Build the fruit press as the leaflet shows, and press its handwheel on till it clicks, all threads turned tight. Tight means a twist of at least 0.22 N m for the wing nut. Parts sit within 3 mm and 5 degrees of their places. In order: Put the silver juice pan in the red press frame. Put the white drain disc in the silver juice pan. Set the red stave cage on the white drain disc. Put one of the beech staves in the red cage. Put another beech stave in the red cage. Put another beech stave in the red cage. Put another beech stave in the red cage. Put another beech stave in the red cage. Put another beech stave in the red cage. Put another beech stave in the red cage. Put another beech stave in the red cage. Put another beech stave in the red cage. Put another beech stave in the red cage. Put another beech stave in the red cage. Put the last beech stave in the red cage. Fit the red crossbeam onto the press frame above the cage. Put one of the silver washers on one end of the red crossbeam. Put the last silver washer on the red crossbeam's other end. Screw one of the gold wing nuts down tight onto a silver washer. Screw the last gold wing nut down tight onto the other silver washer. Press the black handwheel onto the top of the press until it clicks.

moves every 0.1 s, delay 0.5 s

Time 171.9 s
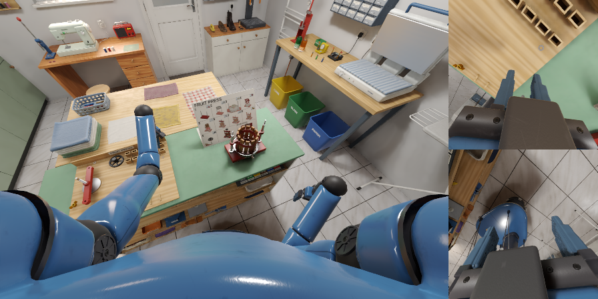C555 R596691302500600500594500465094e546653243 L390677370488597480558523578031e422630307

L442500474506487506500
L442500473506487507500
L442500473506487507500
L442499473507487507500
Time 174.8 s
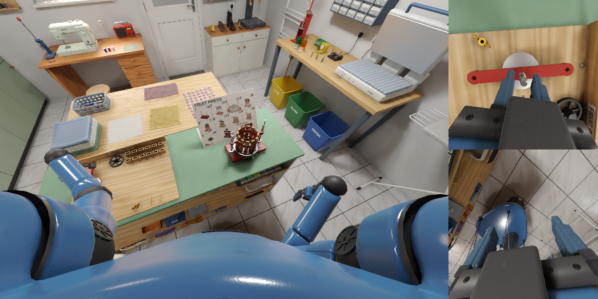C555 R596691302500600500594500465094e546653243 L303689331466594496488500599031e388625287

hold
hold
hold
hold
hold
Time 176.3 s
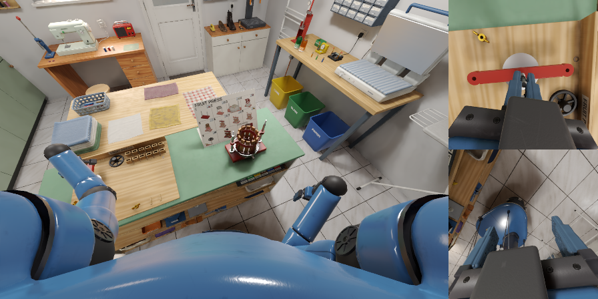C555 R596691302500600500594500465094e547653243 L311681336466594496491501600011e394628289

L558483529500510501500
L560482527501511501500
L561482525501511500500
L560481523500511500500
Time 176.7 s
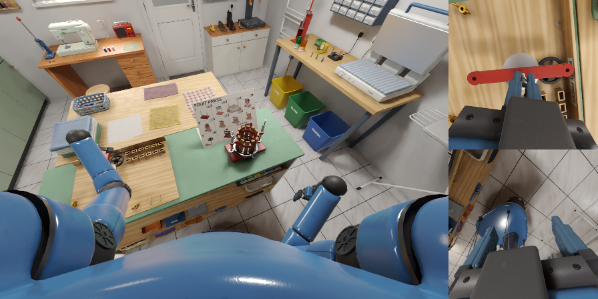C556 R596691302500600500594500465094e546653243 L332676353466594500503501600011e405632293

L560481521500512500500
L561481520501512500500
L562481519501512500500
L563480518500512501500
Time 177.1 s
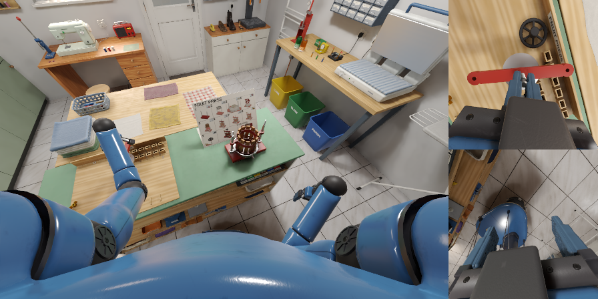C555 R596691302500600500594500465094e546653243 L357670366467594506519500598011e416636295

L563479517500512501500
L563480517501513500500
L563480516501513500500
L563480514500513500500
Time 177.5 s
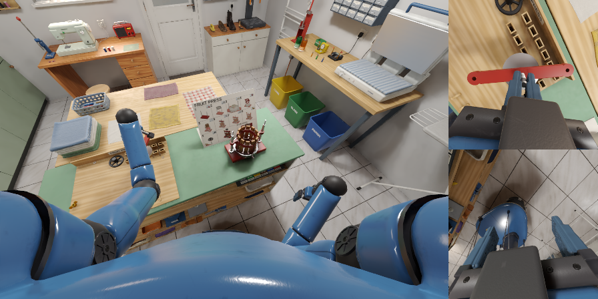C556 R596691302500600500594500465094e546653243 L383663375469594512536500593011e427637298

L563480514500513500500
L563481514501514500500
L563481514501514500500
L563482513500513500500
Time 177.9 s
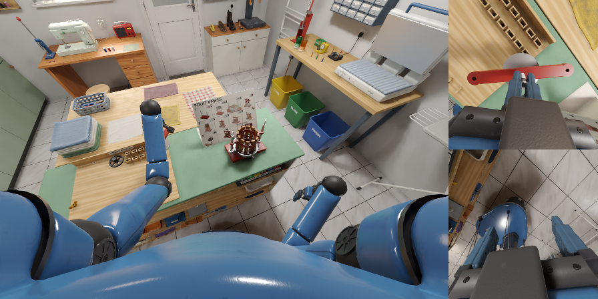C556 R596691302500600500594500465094e546653243 L411656383471594517553501585011e437636301

L564482514500513500500
L563483514501513500500
L563483514501513500500
L563483514501514500500
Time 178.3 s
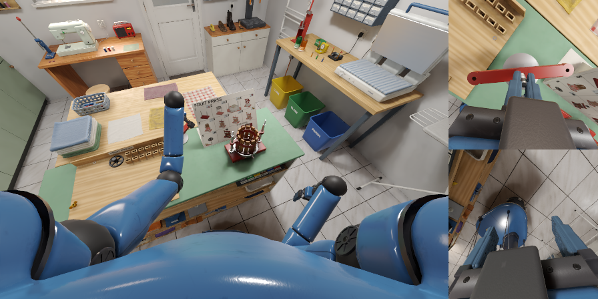C556 R596691302500600500594500465094e546653243 L438649389475594523569500572011e448632306

L564483515501514500500
L564483513501513500500
L564482510502513499500
L564483506502513499500
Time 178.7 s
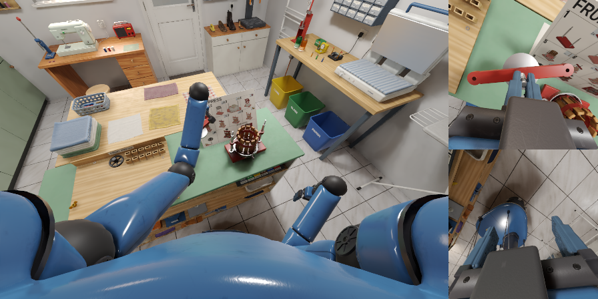C556 R596691302500600500594500465094e546653243 L466643395480594527582501557011e461624312

L561487498501512500500
L558491490500511500500
L549497486500510500500
L538501485500508500500
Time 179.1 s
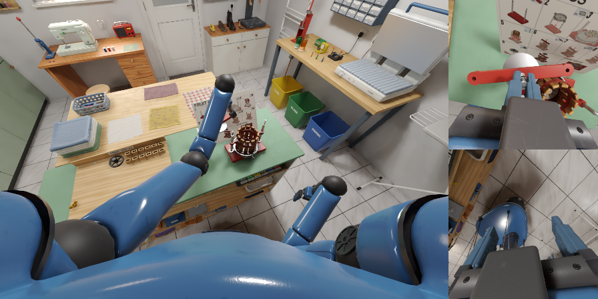C556 R596691302500600500594500465094e546653243 L494637402486594531592501539011e474613317

L525503489499505500500
L516501493499503500500
L507499497
hold
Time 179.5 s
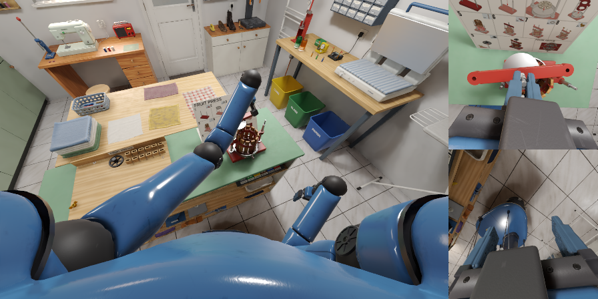C556 R596691302500600500594500465094e545653243 L521633401492594534597500522011e485604316

hold
hold
L500496498
hold
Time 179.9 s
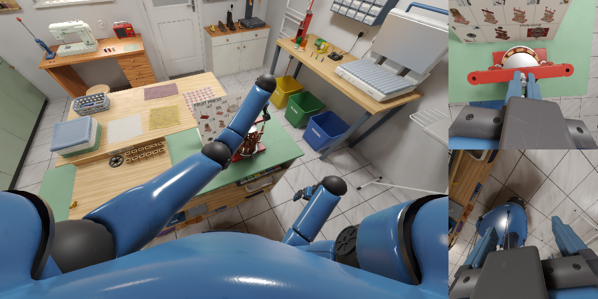C555 R596691302500600500594500465094e545653243 L531636397494594533599501515011e489602315

hold
hold
hold
hold
L499496498
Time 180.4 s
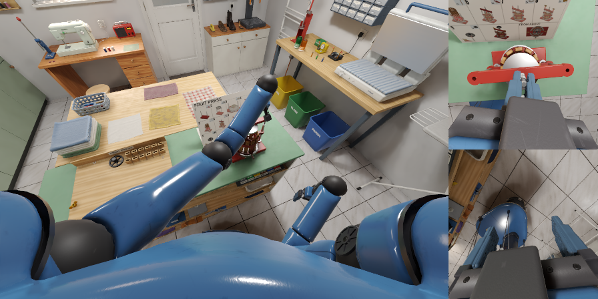C556 R596691302500600500594500465094e546653243 L531636397494594533599501515011e489602315

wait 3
L499500499501500499500
L499503499
L499505499501500500500
L499505499
L500507498
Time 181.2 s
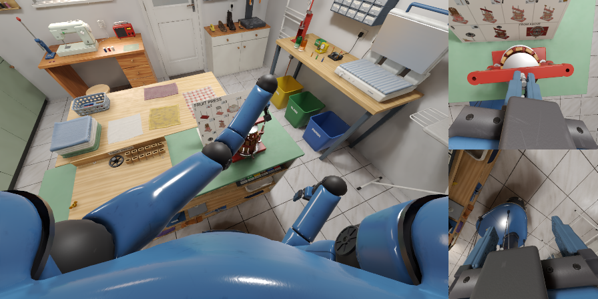C556 R596691302500600500594500465094e546653243 L531636397494594533599501515011e489602315

L500509498
L500510498
L500510499
L500508499
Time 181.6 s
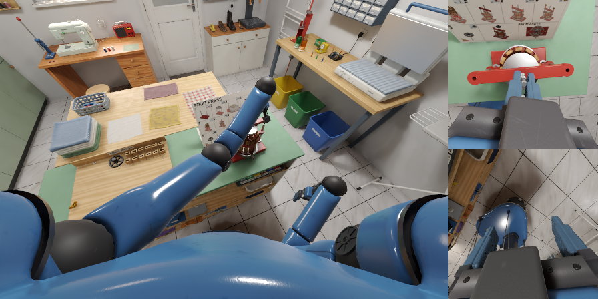C556 R596691302500600500594500465094e546653243 L531639397495594534599500515011e488604314

L500506499
hold
L499499498
hold
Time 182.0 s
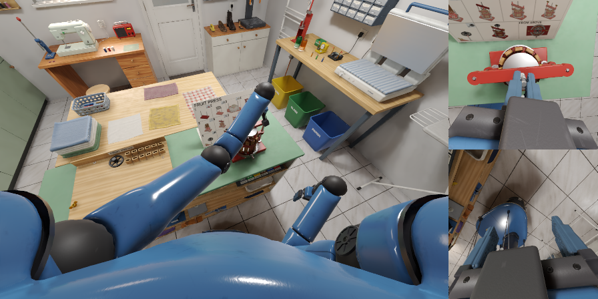C556 R596691302500600500594500465094e546653243 L531643397495594534599500515011e488606313

hold
L500497499
hold
hold
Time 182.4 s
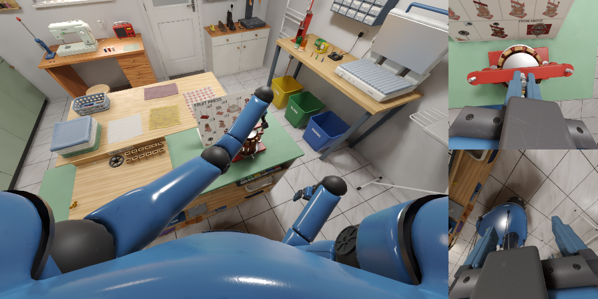C555 R596691302500600500594500465094e546653243 L531647397495594534599500515011e488607313

hold
hold
hold
hold
hold
L500497498500500500521
L500499499
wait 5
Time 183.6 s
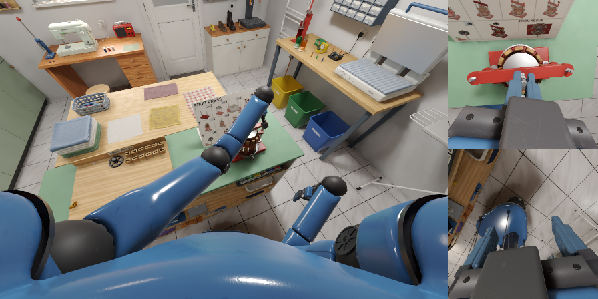C556 R596691302500600500594500465094e546653243 L531647397495594534599500515011e488606313

L499495500
L499485499
L497476499
L494470499499500499500
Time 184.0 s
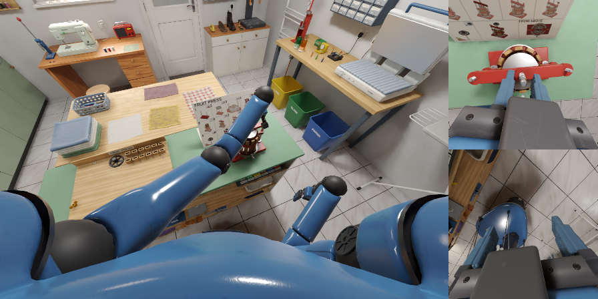C555 R596691302500600500594500465094e546653243 L531646397495594534599500515032e488606313

L484476499497500499500
L470489499494500500500
L457506500492499501500
L447520502490499502497
